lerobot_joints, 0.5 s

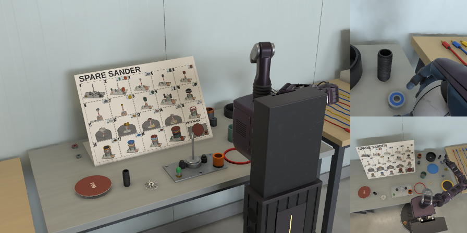R joints 71 74 -85 83 64 -33 73, 563 -436 50, 30 36 -88, 76 -65 0, 29, tips 12 10 105, 13 68 106, 5 36 62, -8 33 55, -18 32 50. Torso joints 614. Base. Camera -1074 844 952, 83 -37 -42, -42 -91 -4
{"j1.pos": 70.5, "j2.pos": 74.4, "j3.pos": -85.5, "j4.pos": 82.7, "j5.pos": 64.3, "j6.pos": -33.5, "j7.pos": 72.7, "grip.pos": 36, "thumb_x.pos": 12.4, "thumb_y.pos": 10.4, "thumb_z.pos": 104.6, "index_x.pos": 12.5, "index_y.pos": 68.3, "index_z.pos": 105.5, "middle_x.pos": 5.1, "middle_y.pos": 36.4, "middle_z.pos": 62.5, "ring_x.pos": -8.2, "ring_y.pos": 33.4, "ring_z.pos": 55.5, "little_x.pos": -18.0, "little_y.pos": 32.5, "little_z.pos": 50.2, "t1.pos": 614.4, "forward.pos": 0.0, "left.pos": 0.0, "turn_left.pos": 0.0}

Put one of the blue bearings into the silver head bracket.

{"j1.pos": 67.1, "j2.pos": 67.2, "j3.pos": -85.9, "j4.pos": 72.2, "j5.pos": 65.2, "j6.pos": -28.6, "j7.pos": 70.3, "grip.pos": 37, "thumb_x.pos": 12.4, "thumb_y.pos": 10.4, "thumb_z.pos": 104.6, "index_x.pos": 12.6, "index_y.pos": 68.4, "index_z.pos": 105.5, "middle_x.pos": 5.2, "middle_y.pos": 36.7, "middle_z.pos": 62.1, "ring_x.pos": -8.3, "ring_y.pos": 33.8, "ring_z.pos": 56.3, "little_x.pos": -17.8, "little_y.pos": 32.5, "little_z.pos": 50.2, "t1.pos": 614.5, "forward.pos": 0.0, "left.pos": -0.2, "turn_left.pos": 0.0}
